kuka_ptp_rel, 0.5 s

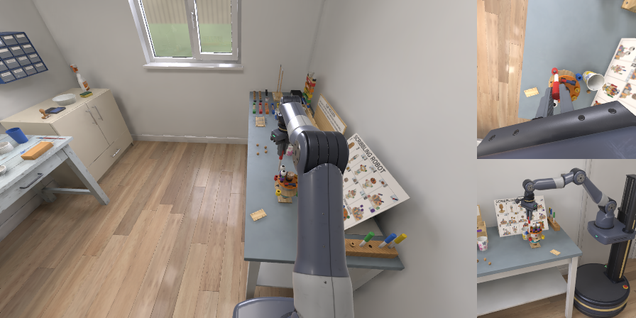R joints 0 55 37 -1 87 -30, 681 -10 1022, 2 -2 -100, 49 -87 3, 14. Torso joints 493. Base. Camera 27 157 1528, 76 3 -65, 5 -100 0

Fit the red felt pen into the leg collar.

PTP_REL {A1 0.02, A2 0.96, A3 2.39, A4 -0.01, A5 -3.34, A6 0.06}
GRIP(0.0)
